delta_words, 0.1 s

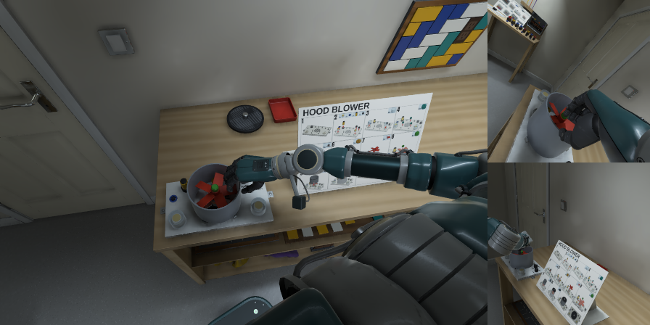R -17 581 309, -37 93 4, -92 -37 8, 23, tips 15 28 124, 21 66 126, 4 66 125, -12 66 121, -28 68 109. Base. Head -30 55. Camera 1612, 0 83 56, 100 0 0

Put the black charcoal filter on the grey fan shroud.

R up 3 tipaway 0 open 1t500500500i500501500m500500500r500500500l500500500 B500500500
